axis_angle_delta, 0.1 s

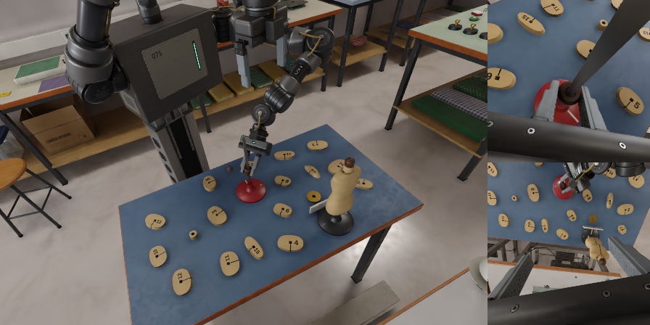R 527 1 534, 0 0 -100, 0 100 0, 110. L 419 -1 119, 18 -67 -72, -97 -26 0, 29. Base. Camera 918 -410 809, -56 44 -71, 70 71 -11

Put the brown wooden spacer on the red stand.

right position: 0.0 0.0 0.0
left position: -0.1 0.0 -3.8; rotation: -0.64 -0.68 0.37 0.1; gripper: 2.1
base: 0.0 0.0 0.0
